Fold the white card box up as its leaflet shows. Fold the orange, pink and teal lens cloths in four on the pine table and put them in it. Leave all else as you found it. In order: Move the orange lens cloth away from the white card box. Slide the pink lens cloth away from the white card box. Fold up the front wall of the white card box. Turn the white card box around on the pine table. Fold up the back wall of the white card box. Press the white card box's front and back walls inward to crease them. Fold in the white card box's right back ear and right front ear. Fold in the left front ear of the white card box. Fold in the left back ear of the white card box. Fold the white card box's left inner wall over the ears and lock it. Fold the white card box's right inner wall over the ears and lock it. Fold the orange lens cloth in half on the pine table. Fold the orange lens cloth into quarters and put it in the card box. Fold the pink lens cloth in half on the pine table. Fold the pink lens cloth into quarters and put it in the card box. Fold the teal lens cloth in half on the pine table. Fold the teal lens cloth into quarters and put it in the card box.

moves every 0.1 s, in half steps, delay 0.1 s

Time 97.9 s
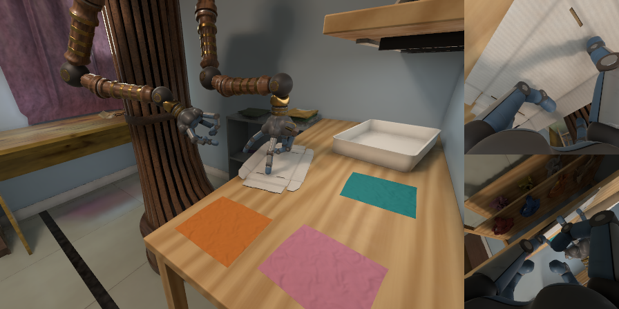C523 R482574454574564478561423481015t500500679i534500632m500535632r466500632e332505494 L544590441501600501454501411196t500620674i478500638m500394678r360500661e475516519

Lt500490504m497506503
Lt500491504m497507504
Lt500491504m498508504
L500504504499502503500t500492504m499508504
L500506504499508503500t500494503m500509502
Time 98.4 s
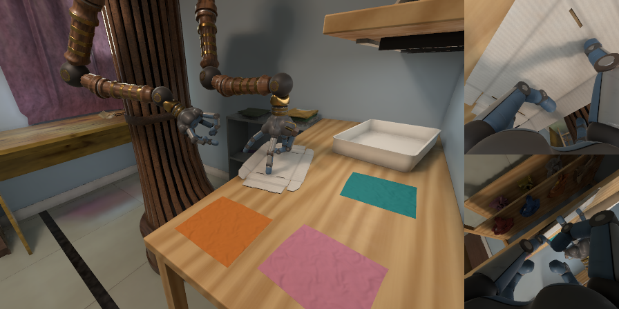C523 R482574454574564478561423481015t500500679i534500632m500535632r466500632e332505494 L544589441501600501453501412196t500611678i478500638m499394680r360500661e476516519

L499506503498516501500t500497502m502506501
L499506503498520501500t500501500m505501499
L499504503498524501500t500504498m508499498
L499504503498528501500
L499504503498528501500t500498499m500501500
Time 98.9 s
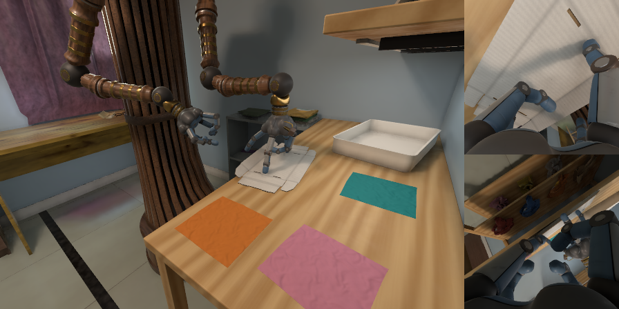C523 R482574454574564478561423481015t500500679i534500632m500535632r466500632e332505494 L544589441500600500440500420196t500612678i478500638m502395678r360500661e476516520

L499504503498528501500t500497500m496502502
L498502501498530501500m494504503
L498504501498530501500t500500501m497507504
L500504500498530501500t500502500m501510504
L500504500499530503500t500503500m509513503
